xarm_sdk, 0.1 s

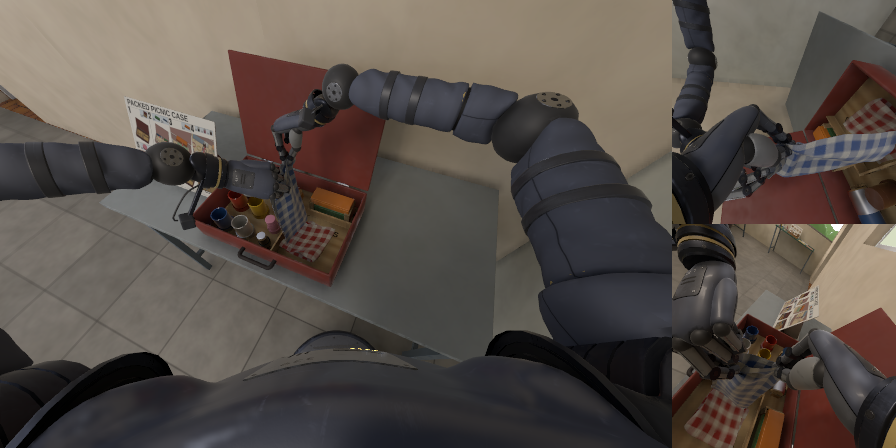R 567 95 330, -11 17 -98, 45 89 11, 0, tips 17 44 124, 25 51 126, 6 46 125, -10 43 56, -22 42 51. L 490 117 301, 58 -30 -76, 37 92 -8, 0, tips 13 -42 124, 24 -47 125, 7 -53 126, -10 -43 56, -22 -42 51. Base. Head -3 58. Camera 119 -3 726, 53 -3 -85, -5 -100 0
right.set_servo_cartesian([566.9, 95.4, 329.6, 173.8, -9.9, 154.0])
right.set_gripper_position(0)
right.move_thumb(17.1, 43.8, 124.1)
right.move_index(24.9, 50.5, 125.8)
right.move_middle(5.9, 46.3, 124.5)
right.move_ring(-9.8, 42.6, 55.7)
right.move_little(-22.0, 42.0, 50.7)
left.set_servo_cartesian([490.4, 117.4, 300.6, -174.1, 40.0, 161.9])
left.set_gripper_position(0)
left.move_thumb(12.9, -41.7, 124.3)
left.move_index(23.9, -47.0, 124.6)
left.move_middle(6.9, -53.0, 126.4)
left.move_ring(-9.7, -42.8, 56.0)
left.move_little(-21.8, -41.7, 51.2)
base.move(0.0, 0.0, 0.0)
head.move(-3.0, 58.1)

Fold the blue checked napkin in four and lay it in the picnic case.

right.set_servo_cartesian([567.7, 94.4, 322.8, 173.8, -9.9, 154.0])
right.set_gripper_position(3)
right.move_thumb(19.6, 77.0, 105.5)
right.move_index(17.8, 31.4, 116.9)
right.move_middle(4.2, 31.2, 114.7)
right.move_ring(-9.9, 42.8, 55.4)
right.move_little(-21.4, 41.3, 51.2)
left.set_servo_cartesian([490.8, 117.6, 294.2, -174.1, 40.0, 161.9])
left.move_thumb(20.1, -77.0, 105.3)
left.move_index(17.8, -31.3, 116.4)
left.move_middle(4.0, -33.4, 114.6)
left.move_ring(-10.2, -42.4, 56.1)
left.move_little(-21.2, -40.8, 51.8)
head.move(-3.0, 57.9)
